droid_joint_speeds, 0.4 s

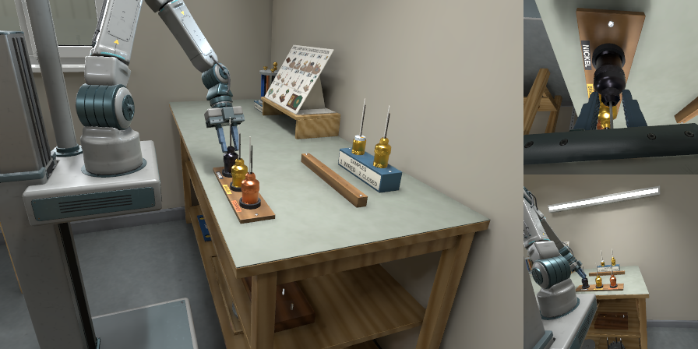R joints -68 27 -52 137 -17 33 -66, 388 20 100, 7 -49 -87, 99 15 0, 31. Torso joints 552. Base. Camera 155 -950 432, 30 87 -39, 95 -32 2

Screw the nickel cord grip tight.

[0.07, 0.03, 0.04, -0.06, 0.11, 0.09, 0.04, 0.72, 0.000, 0.000, 0.000, 0.000]
